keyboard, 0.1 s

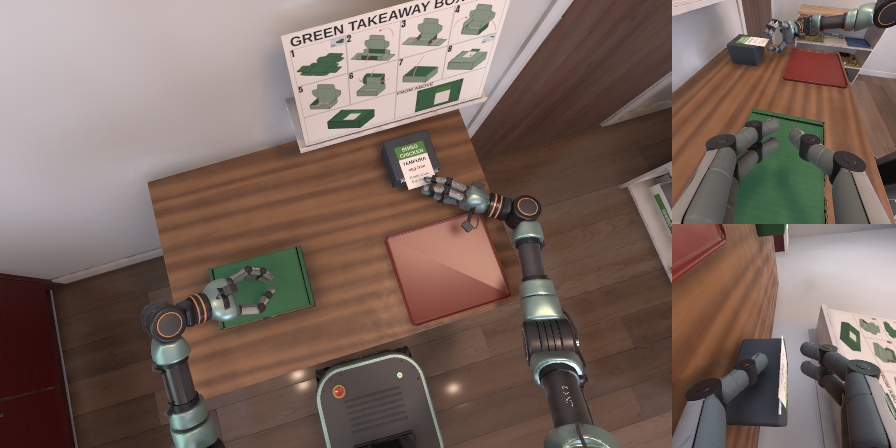R 228 1067 320, -95 8 30, -7 -100 2, 36, tips 0 -27 146, 12 26 146, -12 26 146. L -155 1000 75, 76 56 34, 41 -1 -91, 10, tips 0 14 146, 12 -13 147, -12 -13 147. Base. Camera 1147, 0 98 21, 100 0 0

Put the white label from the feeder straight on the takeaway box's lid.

R> a2 r1 w6 L> x1
